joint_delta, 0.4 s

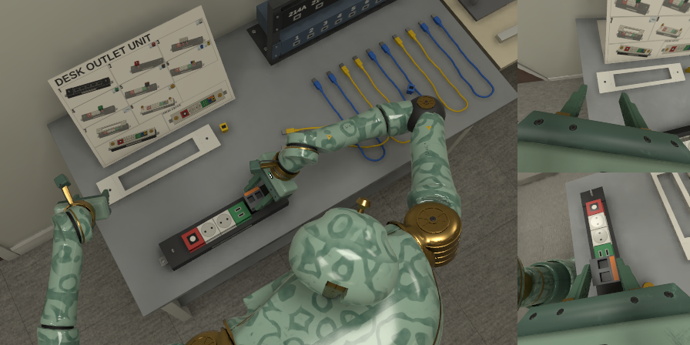R joints 77 41 -86 122 -120 62 -28, 391 -23 114, 1 60 -80, 100 -1 0, 44. L joints 58 62 -47 106 -138 78 -5, 577 325 162, 55 -19 -82, -34 -94 -1, 59. Torso joints 288. Base. Camera 34 164 1430, 29 -16 -94, -50 -86 -1

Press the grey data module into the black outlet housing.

R476498491484491476483486 B500500500
